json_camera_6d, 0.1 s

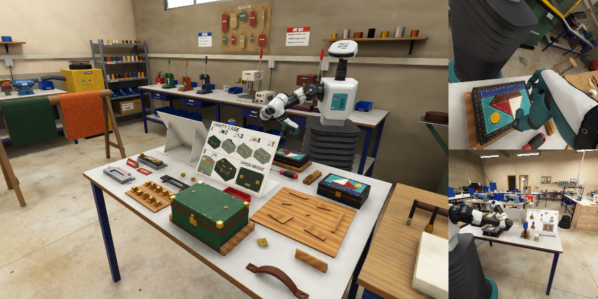R 380 -62 1461, 0 93 37, 99 -4 11, 30, tips 16 16 107, 16 79 108, 7 43 74, -10 40 66, -21 39 60. Base. Camera 1457, 0 -93 -37
{"arm": {"position": [0.380, -0.062, 1.461], "rotation": [-0.116, -0.364, 0.924, 0.993, -0.040, 0.109], "gripper": 0.030, "thumb": [0.016, 0.016, 0.107], "index": [0.016, 0.079, 0.108], "middle": [0.007, 0.043, 0.074], "ring": [-0.010, 0.040, 0.066], "little": [-0.021, 0.039, 0.060]}, "base": [0.000, 0.000, 0.000]}

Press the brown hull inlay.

{"arm": {"position": [0.381, -0.084, 1.452], "rotation": [-0.116, -0.364, 0.924, 0.993, -0.041, 0.108], "gripper": 0.030, "thumb": [0.016, 0.016, 0.107], "index": [0.016, 0.079, 0.108], "middle": [0.007, 0.043, 0.075], "ring": [-0.010, 0.040, 0.066], "little": [-0.021, 0.039, 0.060]}, "base": [0.000, 0.000, 0.000]}
